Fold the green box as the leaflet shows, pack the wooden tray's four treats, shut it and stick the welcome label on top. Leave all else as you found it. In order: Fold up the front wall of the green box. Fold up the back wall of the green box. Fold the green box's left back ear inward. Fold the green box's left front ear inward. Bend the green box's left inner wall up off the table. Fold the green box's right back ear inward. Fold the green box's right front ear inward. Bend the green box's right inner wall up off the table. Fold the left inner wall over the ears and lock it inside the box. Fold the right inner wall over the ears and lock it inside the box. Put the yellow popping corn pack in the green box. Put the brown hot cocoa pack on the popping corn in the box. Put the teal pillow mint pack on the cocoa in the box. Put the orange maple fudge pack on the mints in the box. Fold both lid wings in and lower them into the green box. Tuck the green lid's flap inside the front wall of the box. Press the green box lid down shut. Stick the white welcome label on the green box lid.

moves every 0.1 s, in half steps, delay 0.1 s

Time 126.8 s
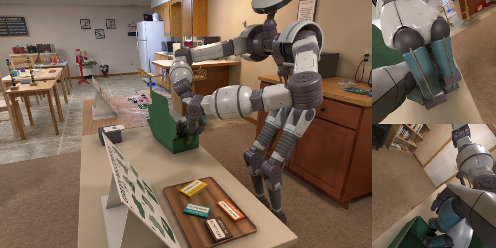C520 R508614549489596473565487425022t521537653i530580654m506580654e492534689 L496628547500600500558501418004t522450651i530427654m506424652e607547477

R498518500e502510500
R498518500e502510500
R498516500t501500500e502508500
Re502510500
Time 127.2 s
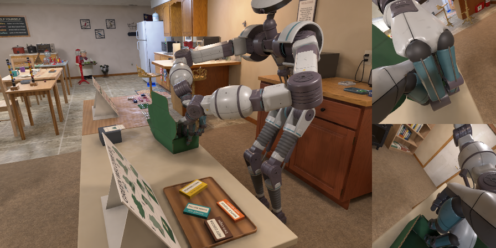C520 R508616549489596473565487425024t520535653i530580654m506580654e492535689 L496628547499600500558500418004t521450652i530427654m506424652e607547477

R498512498t502500500
hold
hold
R498520498t503500500
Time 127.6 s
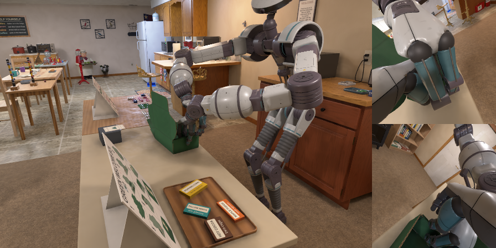C520 R508617549488596473565487425024t520536653i530580654m506580654e492535688 L496628547499600500558500418004t521450651i530427654m506424652e607547477

R498526500498500498500
R498526500
hold
Rt504499502
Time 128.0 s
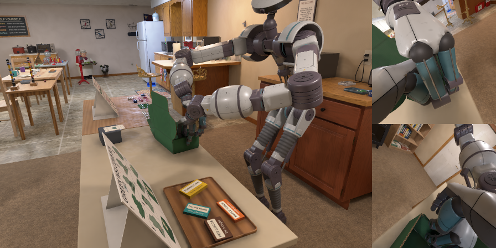C520 R508617550488596473565487425023t519537652i530580654m506580654e492536689 L496628547499600500558500418004t521450651i530427654m506424653e607547477

Rt505498502
hold
R498530496 Lt506475489m501507497
R498540498t506497501
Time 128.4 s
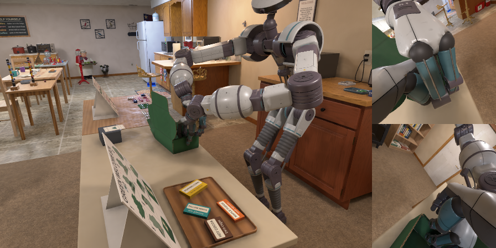C520 R508617550488596473565487425022t520537653i530580654m506580654e492535689 L496628547499600500558500418004t521450651i530427654m506424653e607547477

R498544498e506528496
hold
Rt508494503
hold
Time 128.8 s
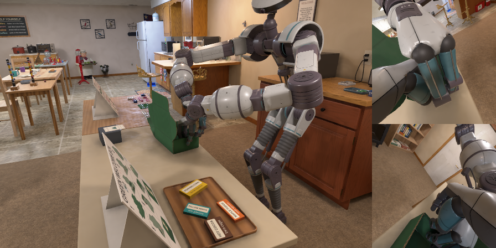C520 R508618550487595473565488425021t519539652i530580654m506580654e492535689 L497628546499600500558500419004t521450651i530427655m507424653e607547477

R498538498t509493503
R498532498t509492503
R500496498500500494500t509491503 L498514504
R498456504t510491503e496480516 L500516504
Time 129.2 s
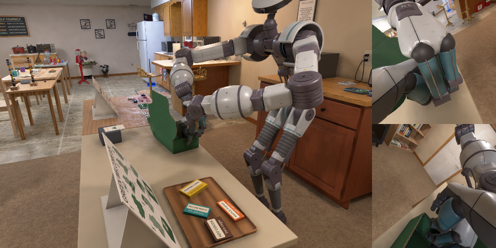C520 R508618550487595473565488425022t520538653i530580654m506580654e492534689 L496628547499600500558500419004t521449651i530426655m507423653e607547477

R486432532e497466546 L500518502t507476489m500508495
R469426564t498501499m500501500e503466576 L502520500t503478490i499519492m499505498
R457444587500502496500t494501498i500503500m500504500e509480592
R449462591t494497498i500507500m500508500e513490592
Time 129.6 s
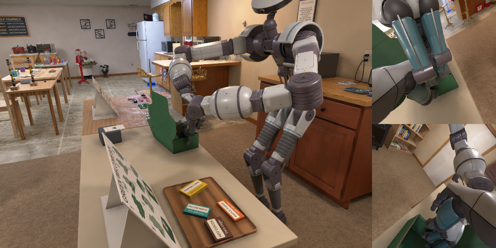C520 R504605558488596473564487425028t527532655i530581654m506580654e492528701 L496629547499600500558501418004t521449651i529426655m506423653e607547477

R437480587502504492500t496493499i500509500m500509500e517500584
R427492583504504490500e519506572
R421506583506506486500e519512560
R419512581506506484500e517514550
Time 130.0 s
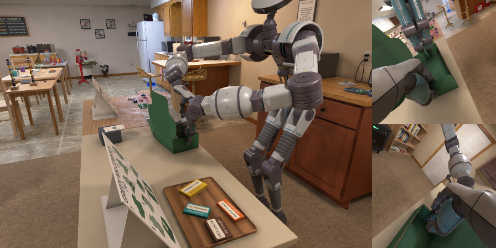C520 R492601576492596475562484423043t522526653i530590654m506590655e496529717 L496629547499600500558501418004t521449651i529427654m506423653e607547477

R417512579506508484500e515512542
R417514579506508486500e514510536
R417514579506508486500e512508530
R417512579506508486500e510506524
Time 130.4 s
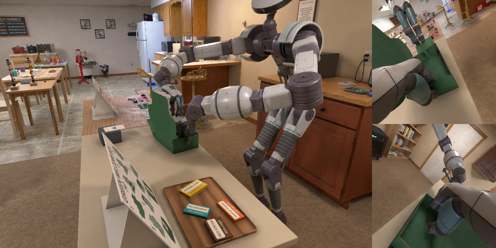C520 R477603593501598478556481419044t522525653i530590654m506590655e499531725 L496629547499600500558501418004t521449651i529427654m506423653e607547477

R421514579506506486500e508506518
R421514581504506488500e508506516
R425512583500504490500e510508520
R427510587496502492500e512510522
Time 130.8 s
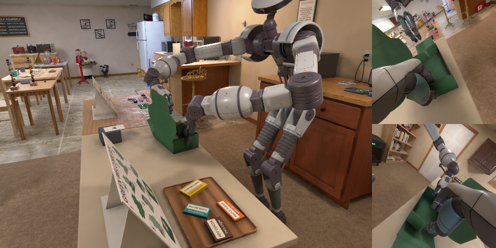C520 R462605610510597480550478416044t522525653i530590654m506590655e501532729 L496629547499600500558501418004t521449651i529427654m506423653e607547477

R433514591494500492500e512514520
R433510591492500494500e512512518
R433512593492500494500e508512512
R435520589490500494500e506518502
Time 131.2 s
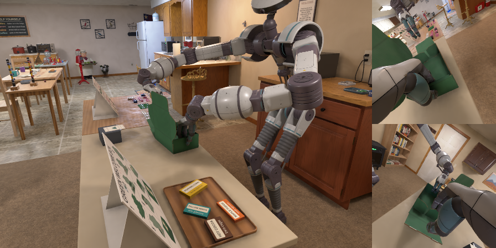C520 R449606628514596474549471418044t522525653i530590654m506590655e504535733 L496629547499600500558501418004t521449651i529427654m506423653e607547477

R447548569486500490500e502542484
R463580544480500488500e506578464
R484610518478500486500e513612446
R496610500478500486500e517616436
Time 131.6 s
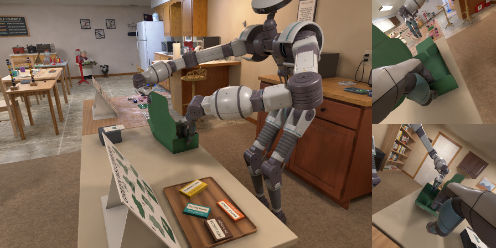C520 R440616641521590463546457422044t521525653i530590654m506590655e505549727 L496629547499600500558501418004t521449650i529427654m506423653e607547477

R504578492488500490500e513578452
R502534492496500496500
R498502494
hold
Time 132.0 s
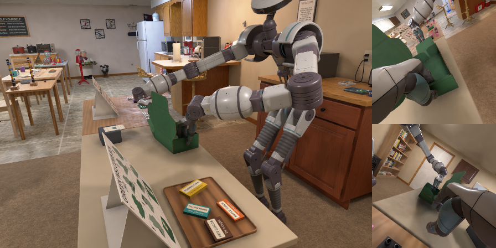C520 R440627640526586455543448426044t521525653i530590654m506590655e506559721 L496629547499600500558501418004t521449651i529427654m506423653e607547477

hold
hold
R508498488502502500500t500501500
R518492476t500499500i500501500m500501500
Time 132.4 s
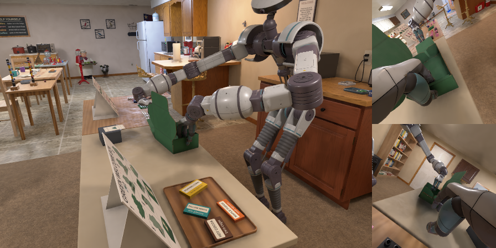C520 R441628640526586456543449426044t521525653i530590654m506590655e507559722 L496629547499600500558501418004t521449650i529427654m506423653e607547477

R524478468504502502500t500498500i500502500m500503500
R524472462506500502500t500499500i500501500m500505501
R527470454506498504500t500496500i500504500m500512502
R529478450508498504500t500499500i500501500m500512503e498482512
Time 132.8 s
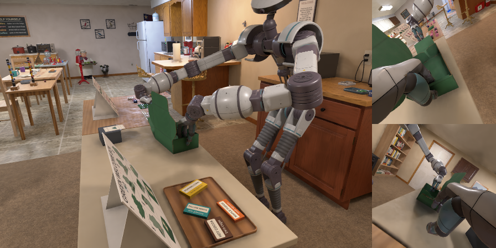C520 R444621635524587456542450424043t521524653i530592655m506585652e508557728 L496629547499600500558500418004t521450651i529427654m506423653e607547477

R527488450510498504500t500496500i500503500m500515503e496482508
R521488458510498504500t500499500i500501500
R514488472508498504500t500496500i500504500m500508500
R510490478506500504500t500499500i500501500m500503500
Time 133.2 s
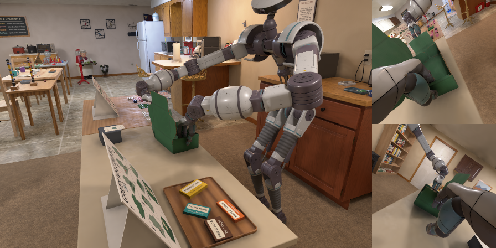C520 R450618626522590462544456422055t521521653i530595655m506600656e507554729 L496629547499600500558501418004t521449650i529427654m506423653e607547477

R508496480506500504500t500495500i500504500m500504499
R510498478508500504500t500497500i500502500m500501499
R514492470508500504500t500494500i500505500m500504499
R518486464510500504500t500493500i500508500m500507499
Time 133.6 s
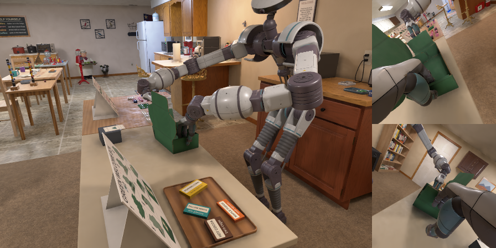C520 R452617622519592466546461420063t521517653i530598655m506604655e507552729 L496629547499600500558501418004t521449650i529427654m506423653e607547477

R525478454510500506500t500493500m500507499e490476496
R527472448510500506500e488472494
R518480464m500502500
R508494484
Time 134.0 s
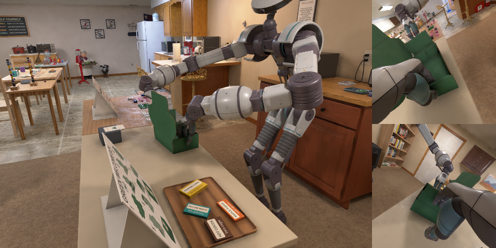C520 R457612614515595473547469417077t521510653i530606655m506610654e505548728 L496629547499600500558501418004t521449650i529427654m506423653e607547477

Rm500499501
R498504500500500500500
Rm500498501
Rm500498500
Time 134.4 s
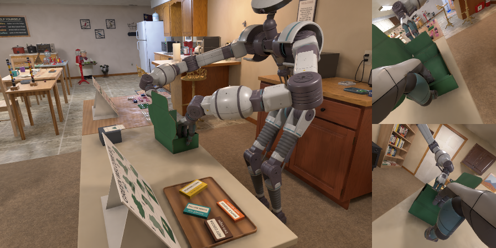C520 R457612613515595473547469417077t521510653i530606655m506609654e505548728 L496629547499600500558501418004t521449650i529427654m506423653e607547477

R504496486502500500500m500498500
R518486462504500502500m500498500
R531490442
R535512438498500498500e494512476
